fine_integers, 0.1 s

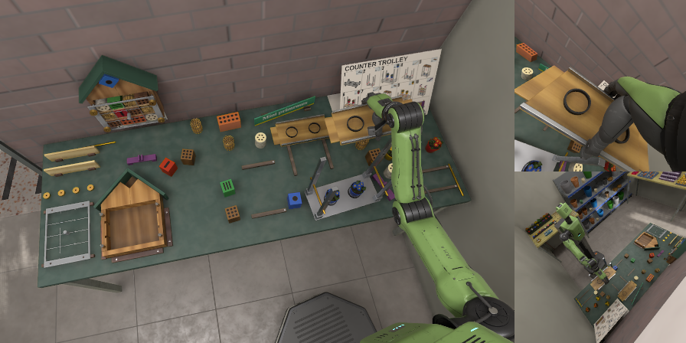R 665 -289 430, -1 -13 -99, 98 -18 2, 96, tips 18 -15 121, 21 111 120, 4 110 124, -13 110 120. Base. Camera 276 260 1381, 36 -14 -92, -38 -92 -1
66537,-28901,42950,23326,19498,-1409,9600,1764,-1544,12148,2087,11141,12031,408,11046,12367,-1256,11005,12014,0,0,0

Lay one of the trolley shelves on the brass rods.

66505,-28835,43048,23319,19483,-1408,9600,1448,1595,12452,2067,8739,12593,422,9088,12559,-1171,10197,12248,-4765,84,-378
